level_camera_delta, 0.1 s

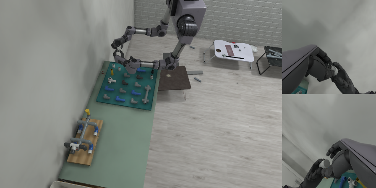R -170 1136 1301, 11 -2 -99, -98 -14 -10, 43, tips 15 17 125, 23 76 126, 5 76 125, -11 40 66, -27 37 60. L -164 1136 1252, -13 0 99, 98 14 13, 12, tips 15 -32 124, 22 -60 126, 5 -59 125, -12 -43 56, -28 -40 51. Base. Camera 1428, 2 82 57, 100 -3 0

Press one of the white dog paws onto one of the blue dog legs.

R502501491498501500492t500504500i499494500m500495500r500500500l500500500 L500500500500500500488t502480493i499513496m500511495r500501500l500500500 B500500500
